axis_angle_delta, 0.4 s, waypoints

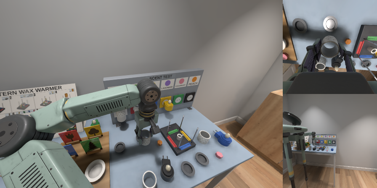R 509 -134 101, 3 1 -100, 11 -99 0, 50. Base. Camera 242 -28 499, 82 -27 -51, -31 -95 0

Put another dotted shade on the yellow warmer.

position: 7.8 -11.0 7.3; rotation: -0.06 -0.06 -1.00 4.0; gripper: 4.8
base: 0.0 0.0 0.0
